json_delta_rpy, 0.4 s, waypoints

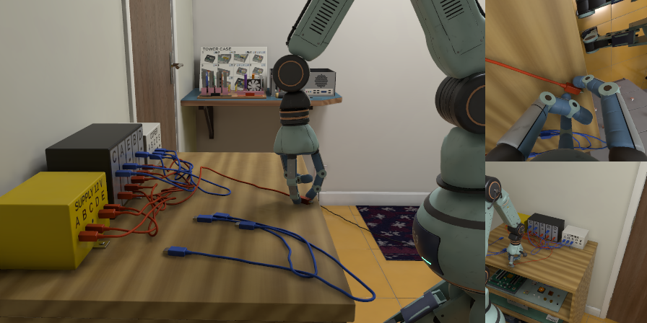R 307 15 835, -8 8 -99, -65 75 11, 31, tips 0 29 102, 19 10 147, -18 10 146. Base. Camera 405 944 1160, 2 -96 -26, -100 -2 -1

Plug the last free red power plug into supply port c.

{"arm": {"position": {"x": 1.6, "y": -1.5, "z": 0.0}, "rotation": {"roll": 0.0, "pitch": 0.0, "yaw": 2.0}, "thumb": {"thumb_x": 0.0, "thumb_y": 0.2, "thumb_z": -0.1}, "index": {"index_x": -0.2, "index_y": 0.0, "index_z": 0.0}, "middle": {"middle_x": 0.2, "middle_y": 0.0, "middle_z": 0.0}}, "base": {"forward": -0.1, "left": 0.0, "turn_left": 0.0}}
